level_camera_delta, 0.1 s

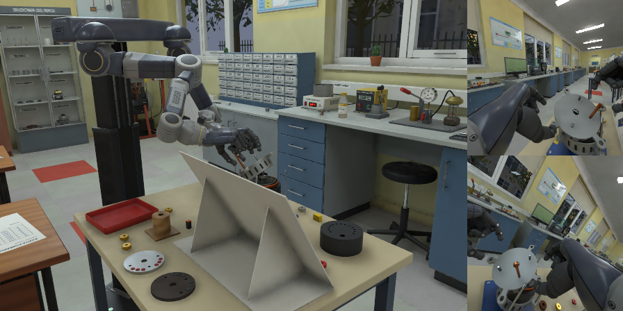R 16 330 1128, 54 82 18, 83 -55 0, 31, tips 15 15 124, 15 78 125, 6 44 74, -10 41 66, -21 39 59. L 48 361 1271, 37 61 -70, -85 53 1, 31, tips 15 -15 124, 15 -78 125, 6 -43 74, -10 -40 66, -21 -39 59. Base. Camera 1360, -1 28 96, 100 3 0

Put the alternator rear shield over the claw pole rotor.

R501500499500500500501t500500500i500500500m500500499r500500500l499500499 L496507501498500496501t500500500i500500500m500500500r500500500l500500500 B500500500
